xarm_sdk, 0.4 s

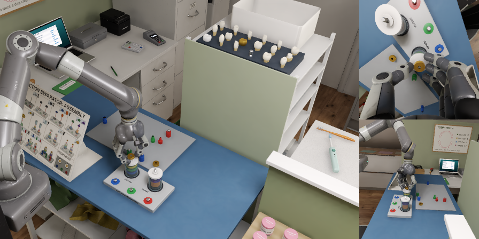R 488 -198 133, 0 0 -100, -71 70 -1, 28, tips 0 -26 176, 30 19 177, 0 26 178, -30 19 177. Base. Camera -502 -842 1274, 71 31 -63, 44 -90 4
arm.set_servo_cartesian([488.2, -197.8, 132.5, -179.7, 0.0, -134.6])
arm.set_gripper_position(159)
arm.move_thumb(0.0, -25.7, 176.1)
arm.move_index(30.3, 19.3, 176.9)
arm.move_middle(0.0, 26.1, 178.3)
arm.move_ring(-30.3, 19.4, 176.8)
base.move(0.0, 0.0, 0.0)

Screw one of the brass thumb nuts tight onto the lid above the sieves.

arm.set_servo_cartesian([488.0, -197.7, 132.3, -179.7, 0.0, -134.5])
arm.set_gripper_position(189)
arm.move_thumb(0.0, -28.7, 176.1)
arm.move_index(30.3, 25.1, 177.4)
arm.move_middle(0.0, 27.8, 177.8)
arm.move_ring(-30.3, 25.3, 177.3)
base.move(0.1, 0.0, 0.0)
